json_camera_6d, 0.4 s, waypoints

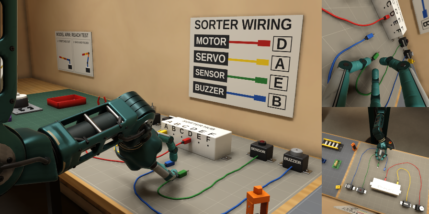R 18 140 773, 55 46 69, 83 -28 -48, 26, tips 0 -21 152, 18 10 152, -18 11 153. Camera 368, 0 -97 -24
{"arm": {"position": [0.018, 0.140, 0.773], "rotation": [0.026, -0.840, 0.542, 0.833, -0.281, -0.477], "gripper": 0.026, "thumb": [0.000, -0.021, 0.152], "index": [0.018, 0.010, 0.152], "middle": [-0.018, 0.011, 0.153]}}

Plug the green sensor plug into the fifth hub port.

{"arm": {"position": [0.047, 0.153, 0.805], "rotation": [0.033, -0.839, 0.542, 0.827, -0.282, -0.486], "gripper": 0.025, "thumb": [0.000, -0.021, 0.152], "index": [0.018, 0.010, 0.152], "middle": [-0.017, 0.010, 0.152]}}
